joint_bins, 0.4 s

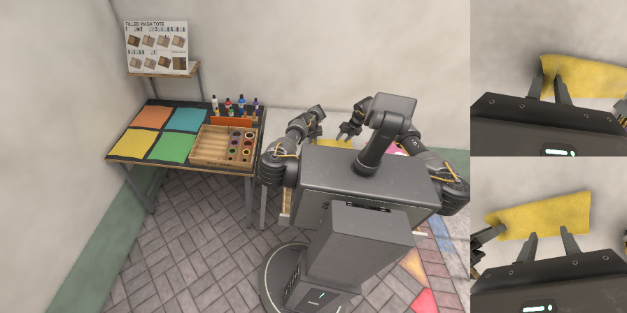R joints 84 -1 -116 29 -61 29 -58, 691 -112 847, 4 23 -97, 12 -97 -22, 45. L joints 79 -11 -134 21 -47 39 -30, 687 52 799, 6 -22 -97, 11 -97 22, 23. Torso joints 744. Base. Camera -435 239 1855, 64 20 -74, 23 -97 -6

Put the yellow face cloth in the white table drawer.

128 128 128 128 128 128 128 105 127 124 119 123 134 136 136 29 128 128 128 128
